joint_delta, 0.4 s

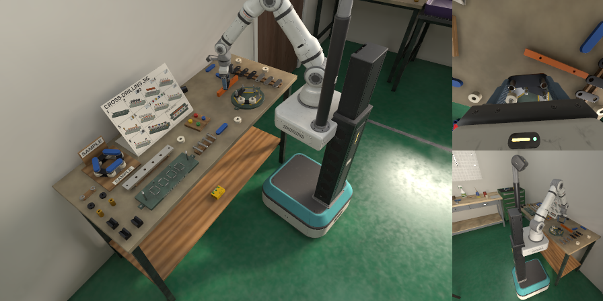R joints -21 30 112 0 37 -14, 519 178 103, 0 1 -100, 57 -82 0, 77. Torso joints 540. Base. Camera -546 1135 1136, 51 -43 -75, -71 -70 -8

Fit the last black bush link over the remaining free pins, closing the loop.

R543423651492428285491 B500500500
